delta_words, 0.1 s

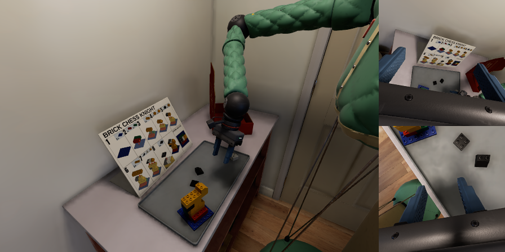R 103 461 556, -24 96 -17, -58 0 82, 49. L -231 -35 277, -33 64 70, 61 -42 67, 110. Camera 1437, -2 50 87, 100 4 0

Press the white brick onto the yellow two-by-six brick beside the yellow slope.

R right 36 down 9 away 52 cw 3 L left 1 down 1 near 1
